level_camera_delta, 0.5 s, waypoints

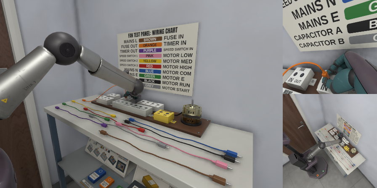R -94 240 883, -63 57 53, 61 -6 79, 3, tips 19 34 124, 17 59 127, 7 45 62, -10 43 56, -22 42 51. Base. Camera 302, 0 25 97, 100 0 0

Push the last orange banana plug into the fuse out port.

R504450474500500500511t496493500i499508499m500500507r500498506l500498504 B500500500
